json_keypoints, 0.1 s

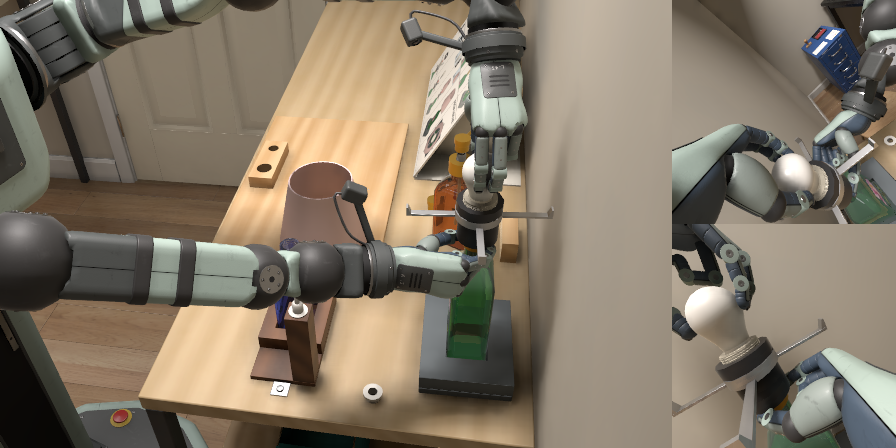R 662 243 988, 25 95 -21, 97 -26 -1, 15, tips 13 20 104, 13 58 105, 6 38 52, -9 37 46. L 662 247 1092, 1 0 -100, -48 88 -1, 37, tips 13 -14 104, 20 -63 105, 5 -64 106, -8 -36 47. Base. Camera 829 -372 1545, -38 67 -64, 89 46 -5
{"right": {"points": [632.5, 129.5, 1012.2, 645.1, 247.7, 987.7, 679.4, 238.6, 987.4], "thumb": [13.4, 20.0, 104.2], "index": [12.8, 57.8, 105.3], "middle": [5.6, 38.4, 51.9], "ring": [-9.2, 36.6, 46.0]}, "left": {"points": [661.1, 247.3, 1211.9, 648.3, 272.0, 1091.7, 675.6, 221.6, 1092.1], "thumb": [12.8, -13.8, 104.4], "index": [20.1, -63.5, 105.4], "middle": [5.0, -64.1, 105.5], "ring": [-8.1, -35.9, 47.1]}, "base": [0.0, 0.0, 0.000]}

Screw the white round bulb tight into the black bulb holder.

{"right": {"points": [632.2, 129.5, 1012.0, 652.0, 245.7, 987.3, 671.6, 240.5, 987.1], "thumb": [16.4, 44.0, 96.2], "index": [15.8, 33.8, 97.3], "middle": [5.6, 38.4, 52.9], "ring": [-9.2, 36.6, 46.8]}, "left": {"points": [660.6, 247.8, 1214.2, 647.1, 272.3, 1094.0, 675.5, 221.9, 1094.4], "thumb": [12.8, -12.8, 104.4], "index": [20.3, -64.1, 105.4], "middle": [3.8, -63.6, 105.2], "ring": [-8.1, -35.5, 47.5]}}
